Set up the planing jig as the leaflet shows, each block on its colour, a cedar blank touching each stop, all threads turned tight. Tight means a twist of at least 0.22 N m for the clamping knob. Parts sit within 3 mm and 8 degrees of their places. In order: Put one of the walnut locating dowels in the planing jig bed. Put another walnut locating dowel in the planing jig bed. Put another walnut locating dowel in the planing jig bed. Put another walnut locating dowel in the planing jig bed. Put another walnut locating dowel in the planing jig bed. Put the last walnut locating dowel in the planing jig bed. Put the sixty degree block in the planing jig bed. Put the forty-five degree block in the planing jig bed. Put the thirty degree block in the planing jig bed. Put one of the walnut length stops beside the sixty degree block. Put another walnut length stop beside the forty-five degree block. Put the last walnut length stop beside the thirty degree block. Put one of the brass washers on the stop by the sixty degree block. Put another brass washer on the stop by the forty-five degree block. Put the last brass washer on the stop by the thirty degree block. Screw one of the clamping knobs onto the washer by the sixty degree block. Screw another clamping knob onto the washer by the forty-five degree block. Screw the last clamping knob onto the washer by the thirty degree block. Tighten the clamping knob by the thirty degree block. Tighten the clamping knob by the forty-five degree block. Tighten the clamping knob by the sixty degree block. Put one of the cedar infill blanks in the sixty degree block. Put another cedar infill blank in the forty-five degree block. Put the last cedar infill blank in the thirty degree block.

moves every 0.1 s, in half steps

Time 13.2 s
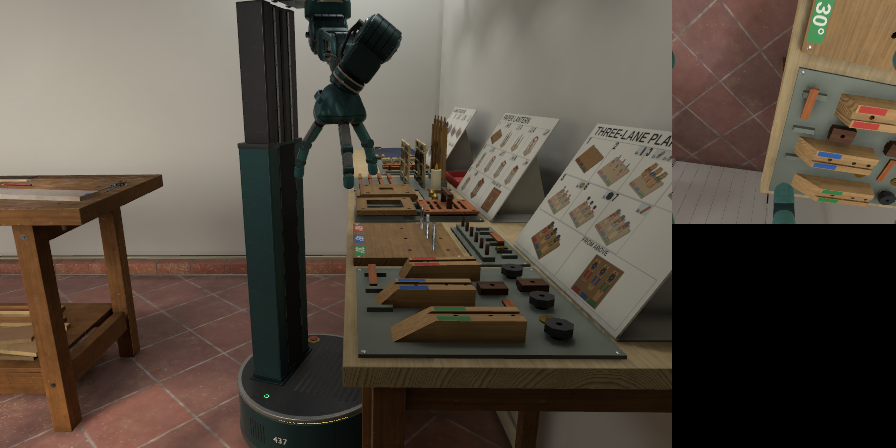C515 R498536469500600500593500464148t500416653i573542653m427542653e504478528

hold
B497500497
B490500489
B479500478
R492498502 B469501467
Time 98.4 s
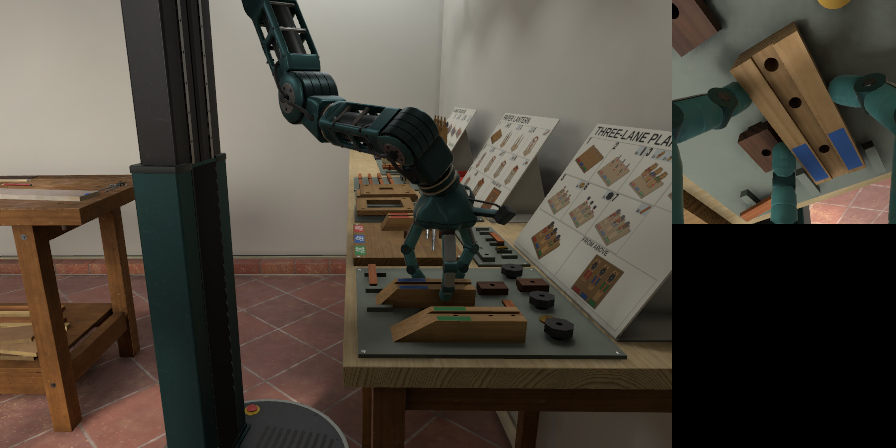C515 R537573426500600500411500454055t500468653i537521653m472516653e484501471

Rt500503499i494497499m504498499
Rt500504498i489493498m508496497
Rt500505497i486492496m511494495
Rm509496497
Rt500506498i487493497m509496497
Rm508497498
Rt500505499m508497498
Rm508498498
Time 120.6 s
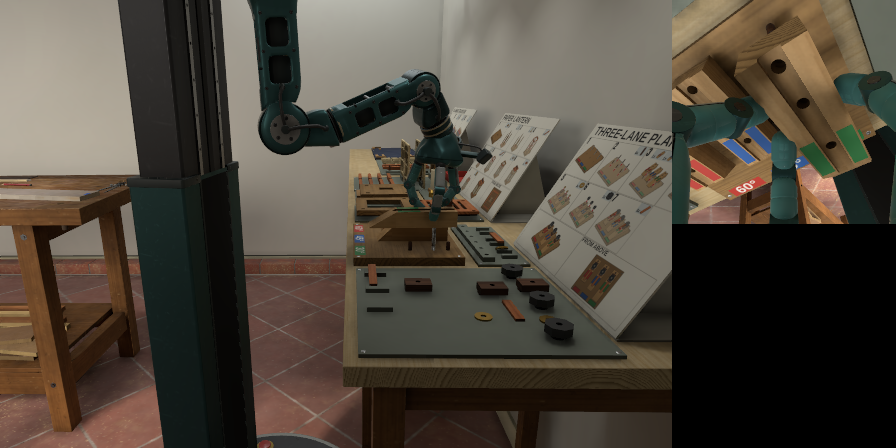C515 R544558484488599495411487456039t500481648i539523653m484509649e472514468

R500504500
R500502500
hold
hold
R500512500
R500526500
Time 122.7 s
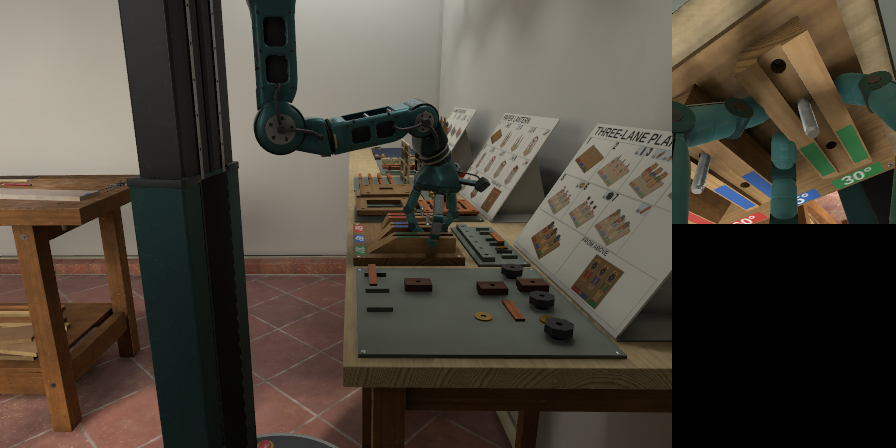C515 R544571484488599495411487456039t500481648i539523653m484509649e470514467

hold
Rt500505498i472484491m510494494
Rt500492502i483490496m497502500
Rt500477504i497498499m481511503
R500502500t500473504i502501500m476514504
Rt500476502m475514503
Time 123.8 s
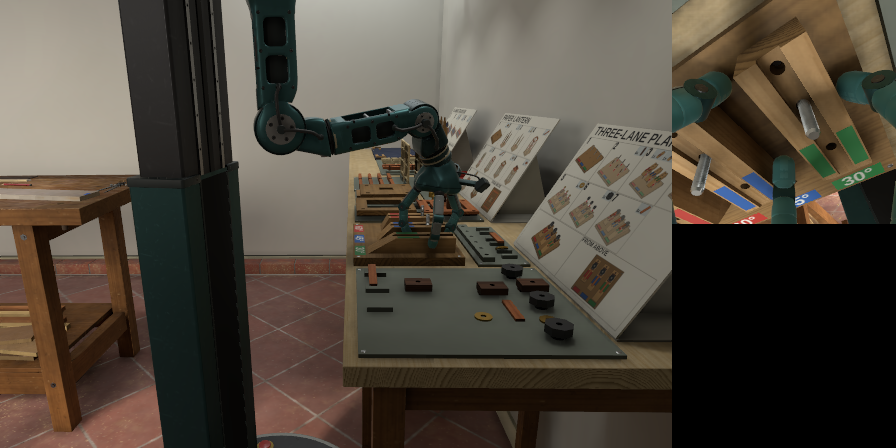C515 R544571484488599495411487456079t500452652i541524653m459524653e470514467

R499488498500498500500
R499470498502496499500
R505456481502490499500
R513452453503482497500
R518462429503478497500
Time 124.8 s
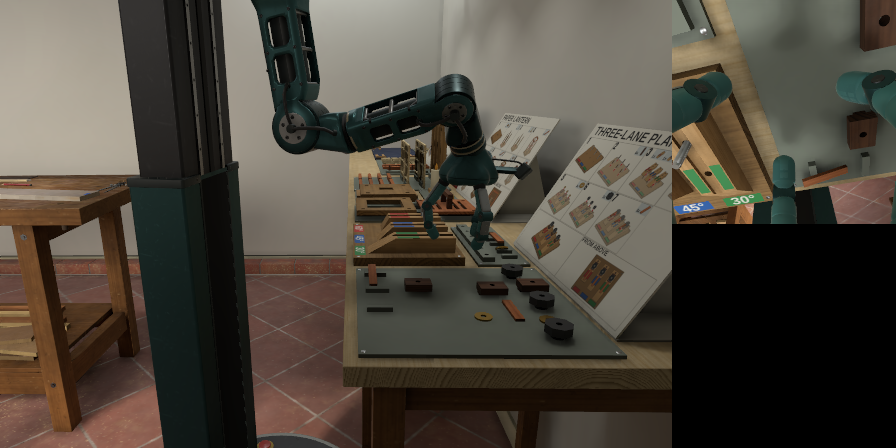C515 R553562451496600498431496427079t500452652i541524653m459524653e481514464

R523518406502474495500
R522520413503476497500
R520518429501480497500
R513514449500486496500
R506508469499490498500
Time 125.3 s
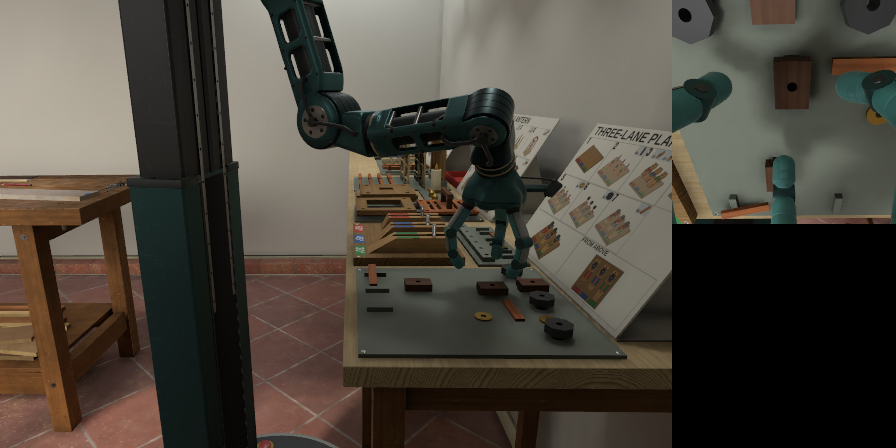C515 R558567432500600500446500416079t500452652i541524653m459524653e493511454

hold
R501500497
hold
hold
Rt500506500i495497500m505497500
R500502500t500511500i490494500m510494500
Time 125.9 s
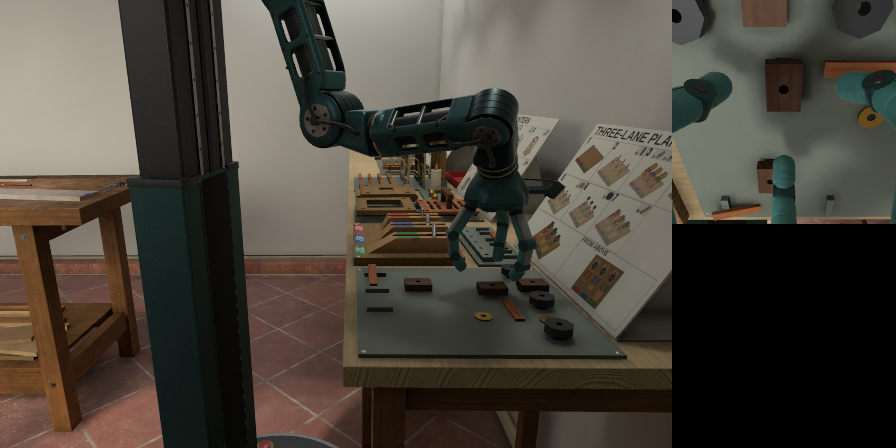C515 R558567431500600500447500415078t500453652i541524653m459523653e494510453

R500504500t500512500i490494500m510494500
R501506502t500502499i497498499m503498499
R500508500t500510497i488493496m512493496
R500508500t500503500i497498500m503498500
R502510499502502499500t500508499i490494498m510495498
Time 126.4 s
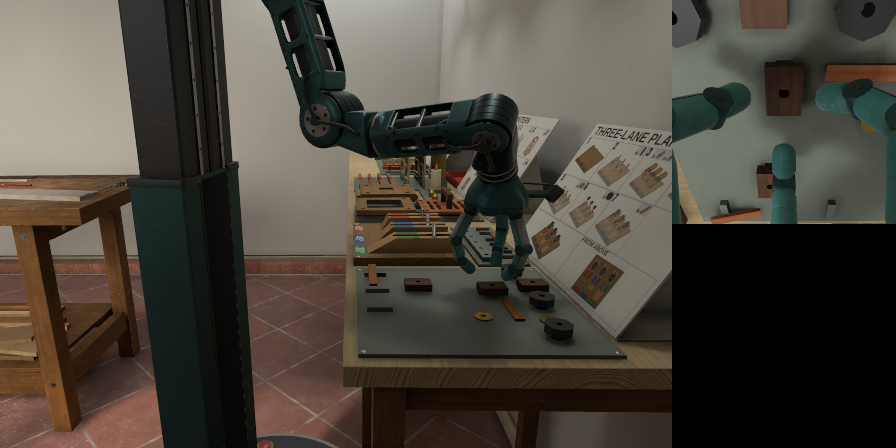C515 R558569431500600500447500415047t500468651i527516651m473516651e495510453

R502512499t500498502i502501502m498501502
R500516500t500498501
R500518500
R500520500
R500518500
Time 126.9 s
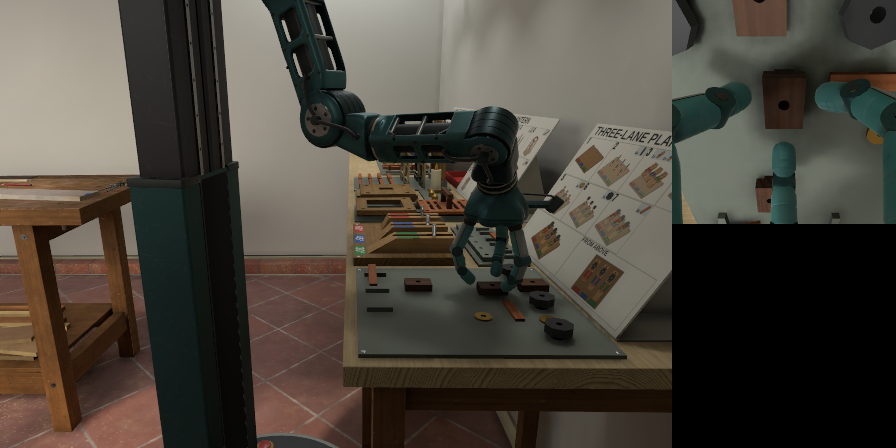C515 R559573431500600500446500416050t500466652i529517653m471516653e495510452

R500516500
R500512500
R500508500
hold
hold
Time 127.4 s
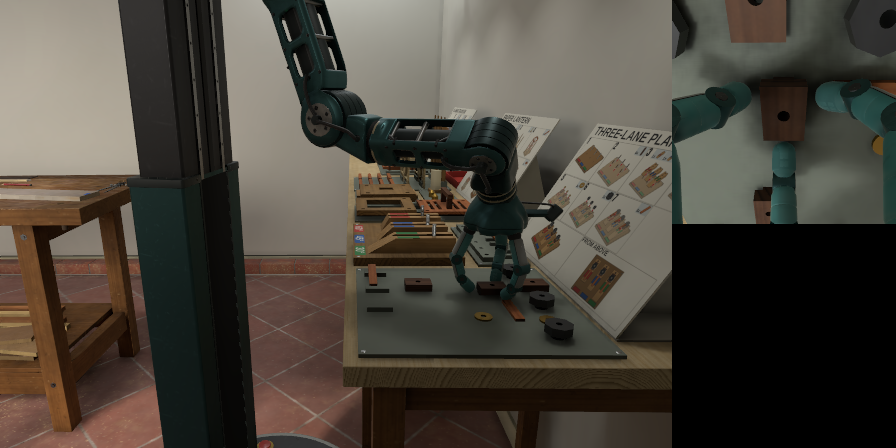C515 R559576431500600500446500416051t500466652i529517653m471517653e495510452

hold
Rt500505500i495497500m504497500
hold
Rt500505500m505497500
Rt500505500i495497500m505497500
Rt500505500i495497500m505497500
Rt500505500m505497500
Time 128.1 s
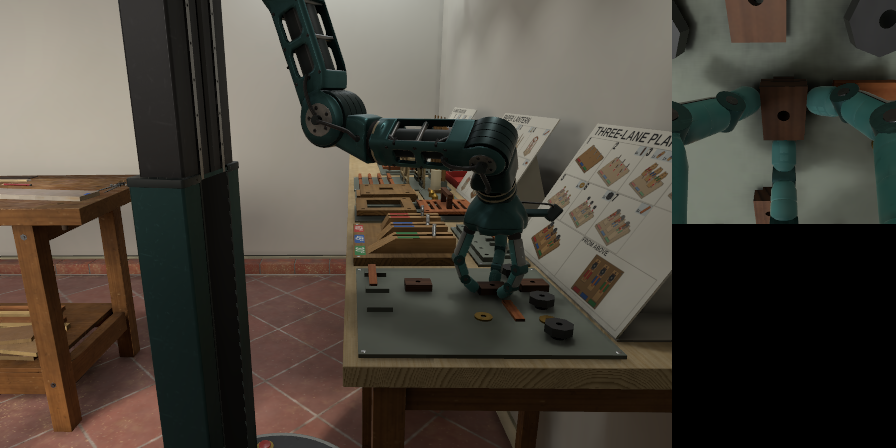C515 R559576431500600500446500416036t500474652i522513653m478513653e495510452

Rt500501500i499500500m502499500
Rt500503499i495497498m504498498
Rt500506497i491495495m507496496
Ri491495496
Rt500506498m504497498
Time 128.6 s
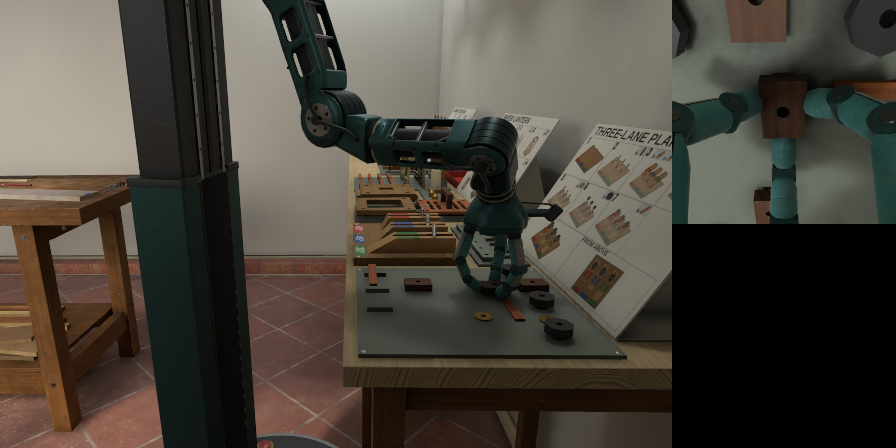C515 R559576431500600500446500416030t500475652i520512652m482511651e495510452

Ri495497498m501499500
Ri495496498
Rt500505498i495496498
Ri495496498
R500494500i495496498
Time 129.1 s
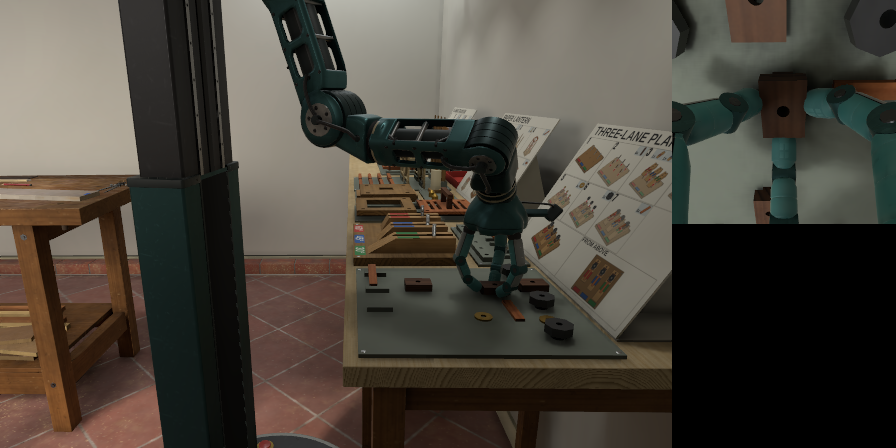C515 R559576431500600500446500416031t500475652i521512652m481511651e495510452

R499482503i495495498
R498470510i495495498
R496460521i495495498
R495454544i495495498
R492454569i495495498
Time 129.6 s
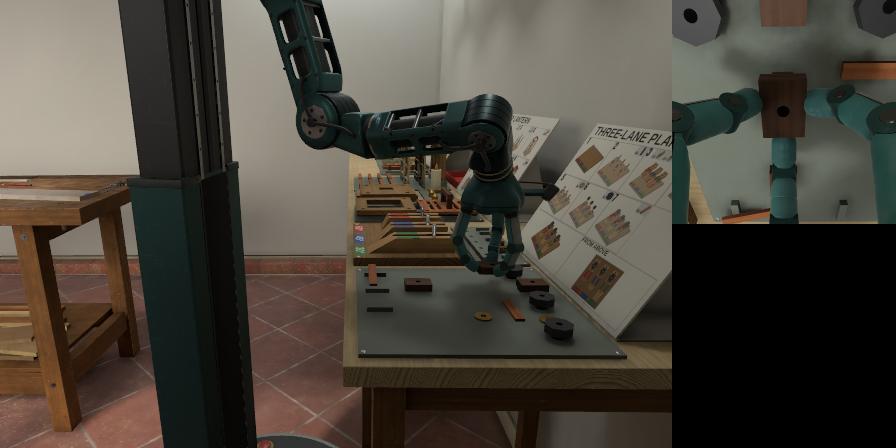C515 R558567436500600500446500416031t500475652i521512652m481511651e492511456

R488460585t500506498i494494497m502498499
R486466591t500507498i493493497m503498499
R487470592500500500500i493493497m504497499
R488476594i493493497m503497499
R488480594i493493497
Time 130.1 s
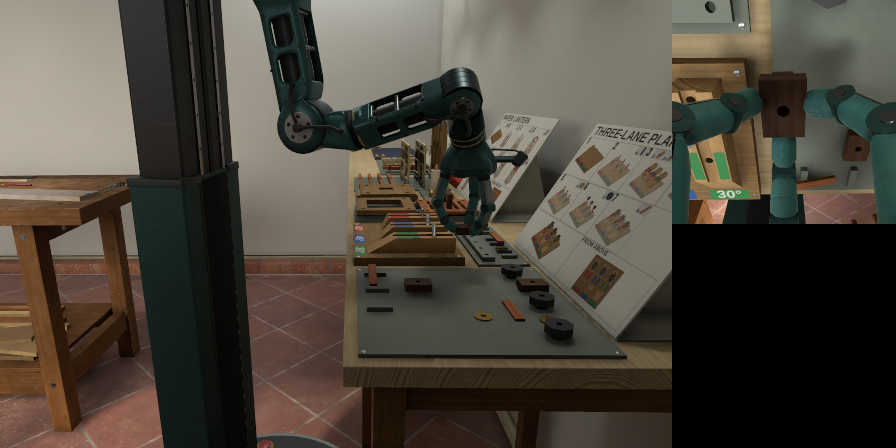C515 R554558461500600499446499416030t500475652i521512652m482510652e483514465

R487482597i493493497
R487484597i493493497m503498499
R487486597t500505498i495494498m500499500
R487488597t500506498i495494497m501499500
R487492597502502499500i493493496m502498499
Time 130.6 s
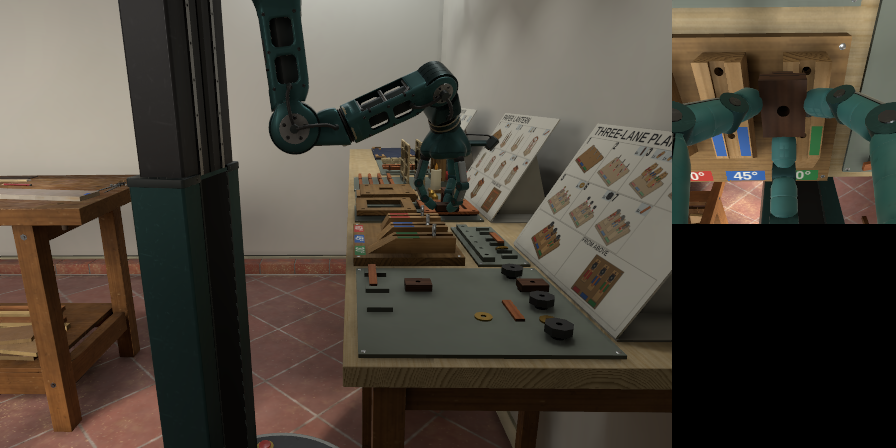C515 R550554487500600499446499416031t500475652i521512653m481511652e477514468

R487494599i494493497m501499500
R487498599i494493497m502498499
R488502594t500507498i493492497m503498499
R486508586t500507497i493492496
R490512569i494492497m502498499
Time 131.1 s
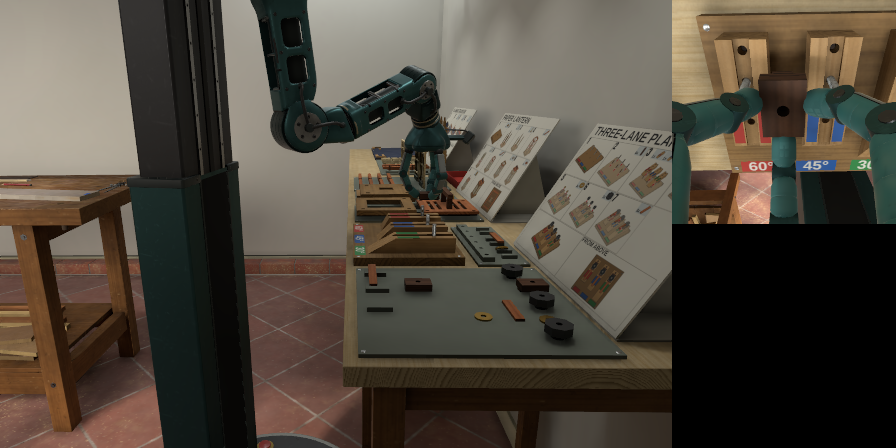C515 R546554514500600499445500416030t500475653i520512652m482511652e479514471

R493518546i494492496m502498499
R496518526i494492497m502498499
Rt500505499i495494498m500499500
Ri496494498m500499500
Rt500505498i495494497
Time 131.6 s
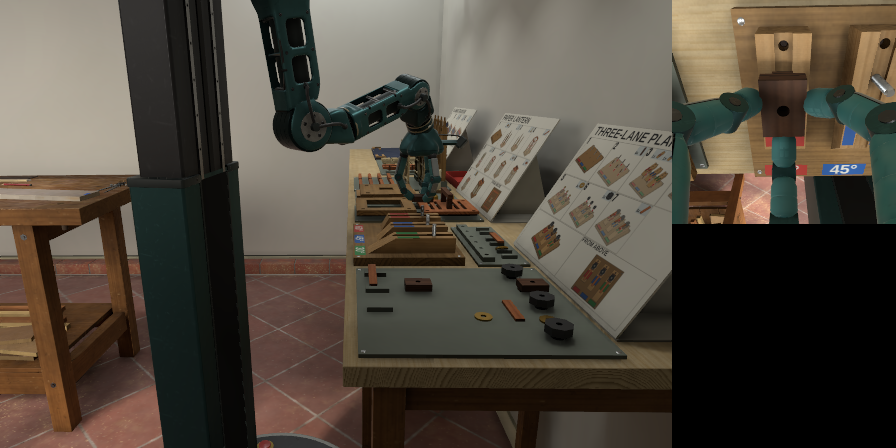C515 R545557521500600500445500416031t500475653i521512653m481511652e480514472

Rt500506497i495494497m500499499
R500502500i495494497m500499499
R499506498499500498500t500506498i495494497m500499499
R499510498i495494498m501499500
R499508498499500498500t500505499i495494498m501498500
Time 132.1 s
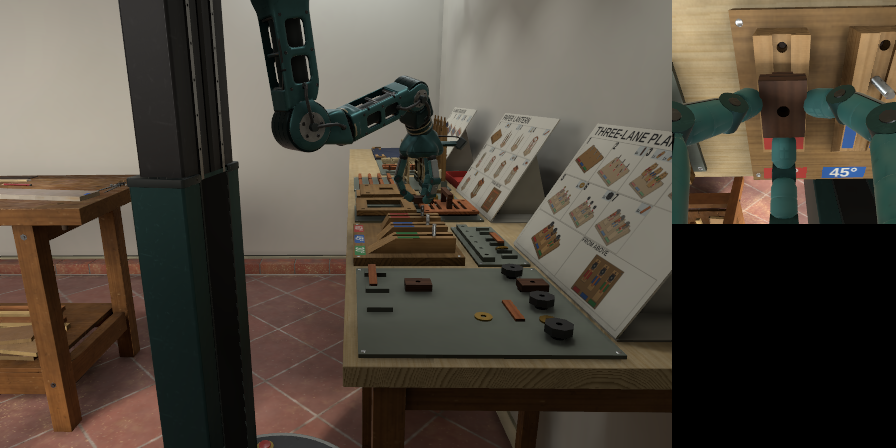C515 R545558520501600500445500416031t500475652i521512652m481511652e480514472

R500506500i495494498m501498500
R498508501t500506498i495494497m501499500
R498508501i495494498m500499500
R500508500i495494497m500499499
Ri495494497m501498499
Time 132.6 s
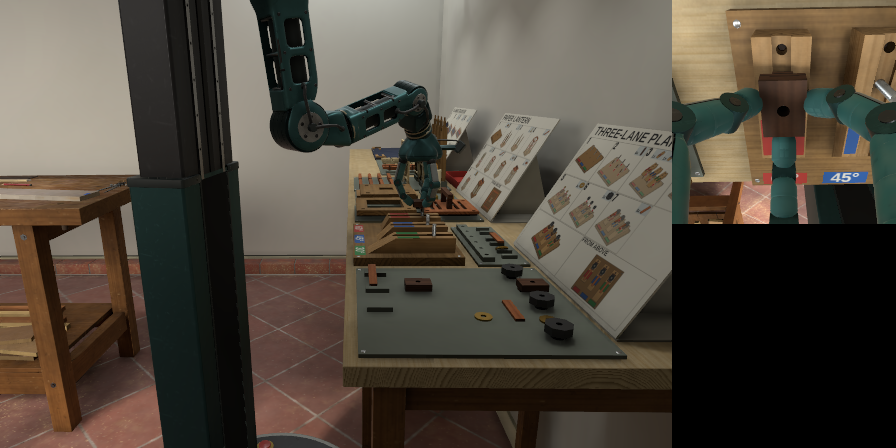C515 R545560520502600499445500416031t500475652i521512653m481511652e479514472

R500502500i495494497m501498499
Ri495494497m501499500
Ri495494498m500499500
Ri495494498m500499500
R500504500i495494498m501498500
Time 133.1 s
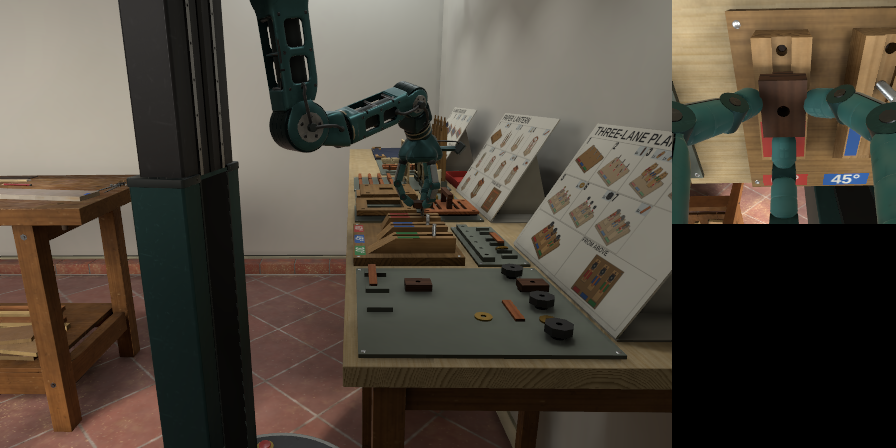C515 R545561520502600499445501416031t500475652i521512653m481511652e479514472

R500510500i495494497m501498500
R500514500i495494497m501498500
R500516500i495494497m500499499
R500514500i495494497m500499499
R500510500i495494497m500499499
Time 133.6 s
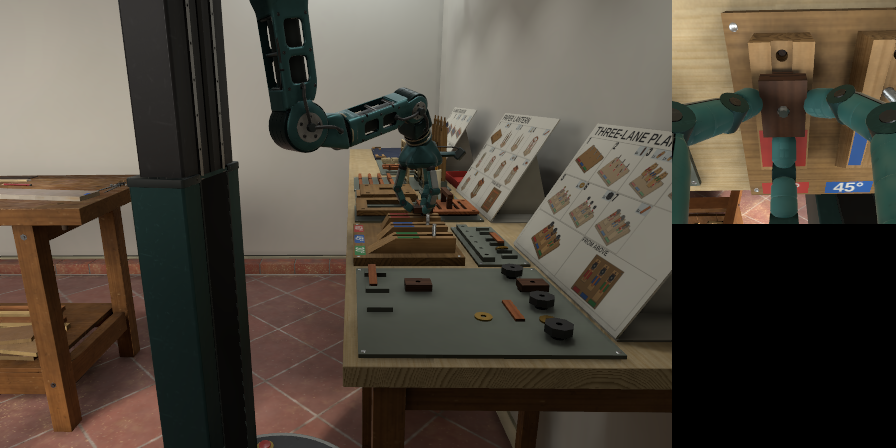C515 R545564520502600499445500416031t500475652i521512652m481511652e479514471

R500508500i495494498m501499500
R500506500i495494498m501498500
R500506500i495494498m501498500
R500504500i495494498m501499500
R500504500i495494497
